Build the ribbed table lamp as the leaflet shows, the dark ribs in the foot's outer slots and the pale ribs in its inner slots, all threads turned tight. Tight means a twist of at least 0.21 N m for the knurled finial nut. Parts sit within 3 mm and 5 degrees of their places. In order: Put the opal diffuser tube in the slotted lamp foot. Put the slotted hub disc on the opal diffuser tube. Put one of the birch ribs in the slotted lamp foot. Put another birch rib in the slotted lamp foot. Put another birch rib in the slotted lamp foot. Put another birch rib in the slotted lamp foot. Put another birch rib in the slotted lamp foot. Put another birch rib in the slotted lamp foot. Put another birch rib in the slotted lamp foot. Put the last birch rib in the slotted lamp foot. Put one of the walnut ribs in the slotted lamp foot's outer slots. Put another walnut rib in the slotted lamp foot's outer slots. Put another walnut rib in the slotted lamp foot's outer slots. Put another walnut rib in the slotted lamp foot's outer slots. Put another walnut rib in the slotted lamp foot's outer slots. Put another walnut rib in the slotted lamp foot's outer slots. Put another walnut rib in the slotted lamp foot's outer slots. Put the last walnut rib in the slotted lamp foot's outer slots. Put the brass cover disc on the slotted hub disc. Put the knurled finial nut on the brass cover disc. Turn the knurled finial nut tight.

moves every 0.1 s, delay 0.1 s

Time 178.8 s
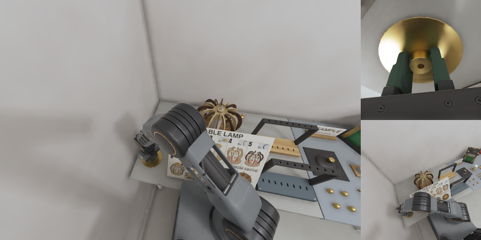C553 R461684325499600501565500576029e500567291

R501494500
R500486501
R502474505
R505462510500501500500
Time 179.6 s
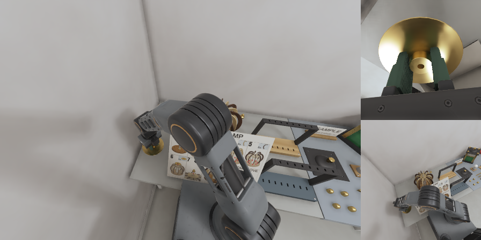C553 R467657336499600500569501572028e513555288

R523453532500504499500
R527456532500503499500
R534461532500502500500
R540465530
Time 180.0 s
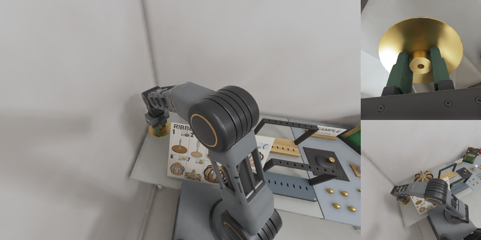C553 R479638350499600500572500569028e523550287

R545471527
R550474524
R554478520500499499500
R555480517500498499500
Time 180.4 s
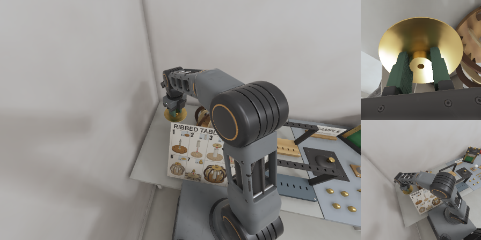C553 R501626361499600500572500569028e532547287

R556482515501498500500
R558483513500498500500
R559485512500498499500
R559488512500498499500
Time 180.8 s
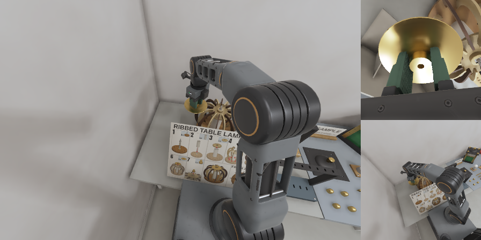C553 R526619367499600501570500572028e541546286

R559494511500498500500
R556501510500498500500
R545512508500498499500
R533521506
